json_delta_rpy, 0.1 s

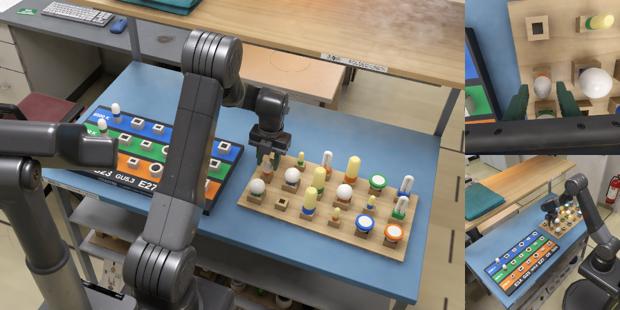R 583 -69 934, 0 0 -100, -5 -100 0, 40. Base. Camera -411 -335 1997, 66 25 -71, 36 -93 1

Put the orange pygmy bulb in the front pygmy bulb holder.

{"arm": {"position": {"x": 0.2, "y": -0.3, "z": -5.8}}}
